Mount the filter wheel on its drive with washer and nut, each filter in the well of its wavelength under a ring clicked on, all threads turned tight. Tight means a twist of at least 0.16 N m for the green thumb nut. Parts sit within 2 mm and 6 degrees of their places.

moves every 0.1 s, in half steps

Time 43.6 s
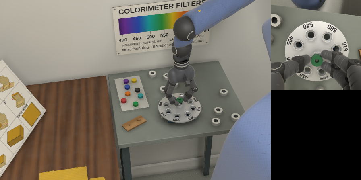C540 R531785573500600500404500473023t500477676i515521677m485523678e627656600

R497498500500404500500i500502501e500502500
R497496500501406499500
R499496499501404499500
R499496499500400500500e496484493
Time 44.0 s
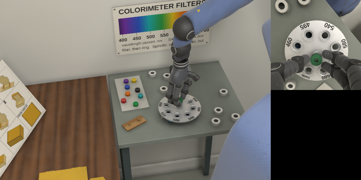C540 R531785573500600500443500418025t500476676i515523678m485524678e626654599

R497498497500400500500t500499500
R497498497500400500500i500501500e495482491
R497498497500398500500
R497496497500398500500e495480491
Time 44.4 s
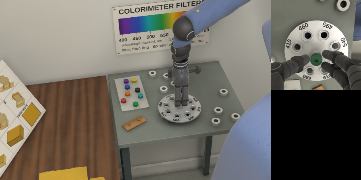C540 R530785573500600500512500401027t500475676i515524678m485524678e625650597

R497498497500398500500
R497498497500398500500e490480490
R497498497500398500500
R499496496501398501500e492478488
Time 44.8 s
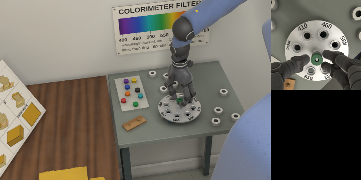C540 R530785573500600500576500435027t500475676i515524678m485524678e622645595

R497498494501398501500
R499496496500398500500
R500498494500396500500e490480487
R499498496500398500500
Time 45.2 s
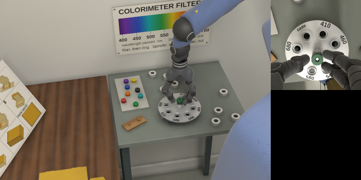C540 R530785573500600500600500504027t500475676i515524678m485524678e620640592

R499498496500398500500
R500498494500398500500e490480487
R502498496500398500500
R502496496500398500500
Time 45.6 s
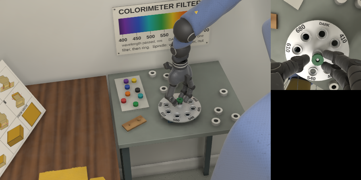C540 R530786572500600500572500570027t500475676i515524678m485524678e618635589

R502496496500398500500e491478484
R500496497500398500500
R500496497500398500500
R502498496500398500500e489480486
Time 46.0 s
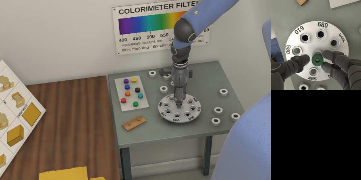C540 R530785572500600500506500600027t500475676i515524678m485524678e616630585

R501498499500428500500
R500496497500466500500
R500498497
hold
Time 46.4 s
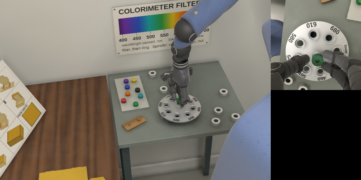C540 R530785572500600500473500596027t500475676i515524678m485524678e614628583

Rt500501500i500498500m500498500
R499498499500504500500t500504500i500495500m500495500
R499498499500508500500m500495500
R500498497501510501500t500504500i500495500m500498500
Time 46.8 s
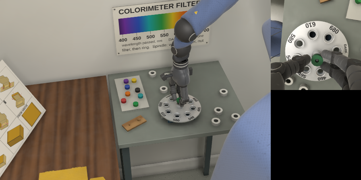C540 R530785572500600499476501597021t500478676i515520678m485521678e615628584

R499498496503510500500t500504500i500495500m500500499
R499498496500536500500t500504500i500499500e518538527
R497498497500572500500t500501499i500498499m500496499e526556539
R499498499500594500500t500503498i500495498m500492498
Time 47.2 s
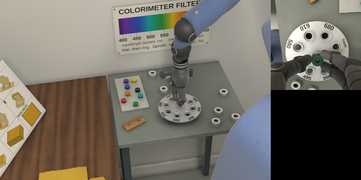C540 R530785572500600500503500600017t500480676i515519678m485521678e618634588

R499498499500600500500t500507497i500493497m500490497
R497498497500602500500i500494498m500493498e509528519
R497498497500600500500
R497498497500602500500
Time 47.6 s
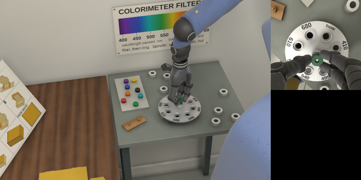C540 R530785573500600500568500573015t500480676i515517678m485519678e620639592

R499498499500602500500e511528514
R500498497500602500500
R500498497500602500500
R500498497500602500500e508526514
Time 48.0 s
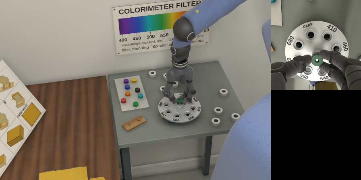C540 R530786573500600500600500508015t500480676i515517678m485518678e623645595

R500498497500600500500
R499498496500600500500
R500498497500602500500e508526512
R500498497500602500500
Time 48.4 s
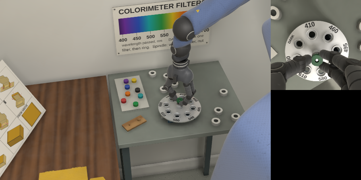C540 R530786574500600500579500439015t500480676i515517678m485518678e624649597

R499498496500602500500
R499498496500600500500e508524512
R500498497500600500500
R500498494500600500500e505522509
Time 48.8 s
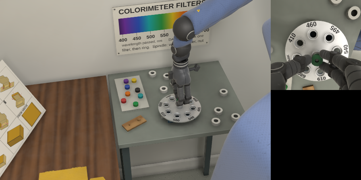C540 R530786574500600500518500402015t500480676i515517678m485518678e626654599

R500498494500600500500e507518507
R499498496500598500500e503504503
R499498496500596500500i500496498m500496499
R499498496500596500500e505514506
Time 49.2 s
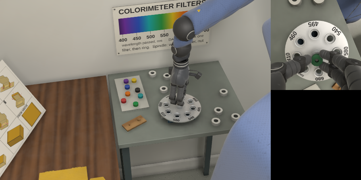C540 R531786573500600500450500413015t500480676i515517678m485518678e626656600

R499498496500598500500
R500498494500600500500e508522509
R499498496500600500500
R499498496500602500500e508522509
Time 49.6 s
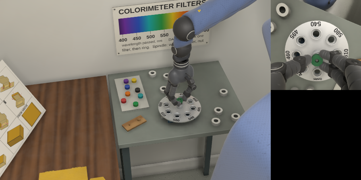C540 R531786573500600500405500467015t500480676i515517677m485518678e627660601

R499498496500602500500
R497498494500602500500e508522509
R497498494500602500500
R499498496500600500500e507520507
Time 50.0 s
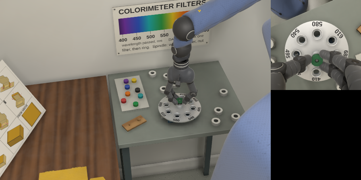C540 R531786573500600500408500540015t500480676i515517677m485518678e628664603

R499498496500572500500
R499498496500532500500
Ri500496499
Rt500505498i500498499m500497499
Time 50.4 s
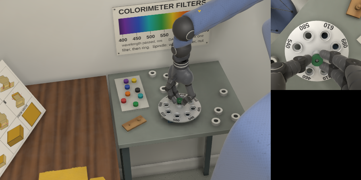C540 R531786572500600500425500567016t500480676i515517677m485519678e628665603

Rt500504498
R500498497500498500500t500502500i500499500m500499500e501496499
R500498497500494500500t500499500i500499500m500499500e500484494
R500498497500464500500t500498500i500501500m500501500e499480493
R499498499500428500500t500497500i500503500m500503500
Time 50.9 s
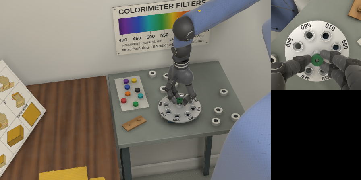C540 R531786573500600500419500558018t500479676i515519678m485519678e628662602

R499498499501406501500t500497500m500503500e500484494
R500498500500400500500
R500496500501398499500m500501500
R499496499500398500500i500502500m500502500e497484494
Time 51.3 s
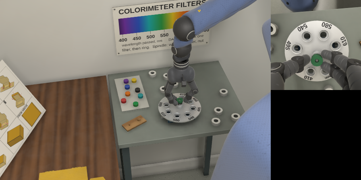C540 R531786573500600500400500492023t500476676i515521678m485522678e627659601

R499498499500398500500
R499498499500398500500i500502500e497480491
R497498500500398500500t500499500
R497496500500398500500i500501500e495480491
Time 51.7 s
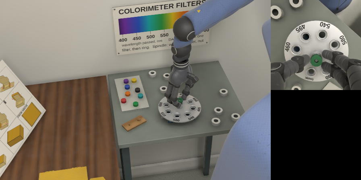C540 R531786573500600500432500427026t500475676i515523678m485524678e626654599

R499496499500398500500
R497498497501398501500e495480491
R497498497501398501500
R497496497500398500500
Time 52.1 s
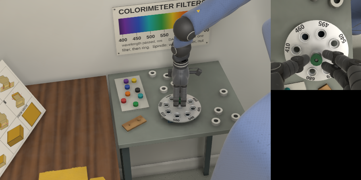C540 R530786573500600500499500400027t500475676i515523678m485524678e625649597

R497498497501400499500e489484491
R496498498501400499500e486478488
R497496497500398500500
R497496494500398500500e493478490
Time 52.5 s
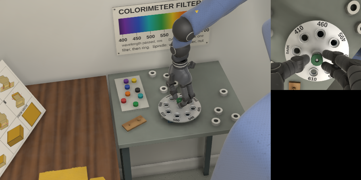C540 R530786573500600500566500425027t500475676i515523678m485524678e622645594

R499498496500398500500
R499498496500398500500e488480487
R499498496500398500500
R499496496500398500500e492478486
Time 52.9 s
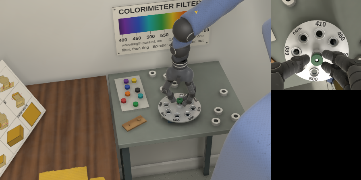C540 R530786573500600500599500489027t500475676i515523678m485524678e620640592

R499496496500398500500
R500498494500400500500e489478486
R500498494500398500500
R502498496500398500500
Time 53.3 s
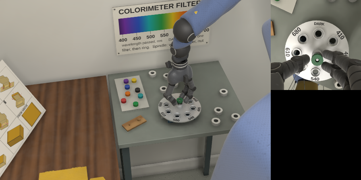C540 R530786572500600500581500558027t500475676i515523678m485524678e617634588

R502498496500398500500e490480487
R500496497500398500500
R500496497500398500500e488476484
R502498496500398500500
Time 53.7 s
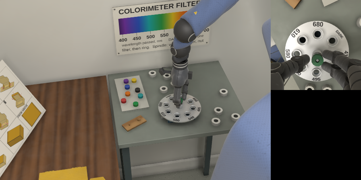C540 R530786572500600500521500598027t500475676i515523678m485524678e615629584

R503498497500404500500
R501498499500436500500e493488490
R500498497500474500500
hold
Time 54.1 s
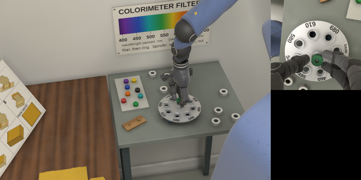C540 R530786572500600500474500597027t500475676i515523678m485524678e613626582

R500498497500500500500
hold
Rt500502500i500497500m500496500
R499496499500504500500t500504500i500495500m500495500e505512509
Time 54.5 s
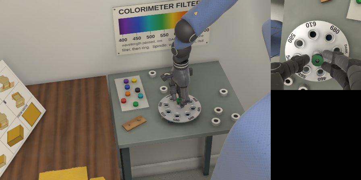C540 R531786572500600500474500597026t500475676i515523678m485523678e613626582

R499496499500508500500m500495500e512522516
R499498499500510500500t500504500i500495500m500499499e515528522
R499498496500514500500t500504500i500495500e516534526
R497498497500542500500t500499500i500499500m500498500e528560542
